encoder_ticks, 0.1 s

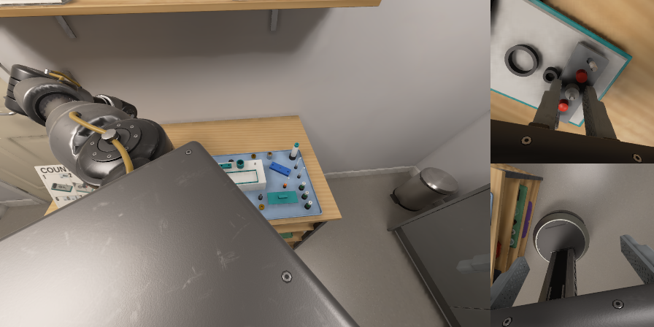R joints 125 33 -105 130 -74 25 -173, 408 -206 393, 0 0 -100, 0 -100 0, 110. L joints 94 109 -142 76 -42 9 -45, 67 759 48, 0 0 -100, 96 -28 0, 27. Torso joints 896. Base. Head 52 54. Camera 96 58 732, 37 46 -81, 78 -62 0
3470,2419,850,3531,1207,2331,84,110,3114,3294,428,2918,1575,2148,1541,27,896,0,0,2048,2634,2661

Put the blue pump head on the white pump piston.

3470,2419,850,3532,1207,2331,85,110,3087,3304,473,2934,1556,2143,1537,27,896,0,0,2048,2633,2661
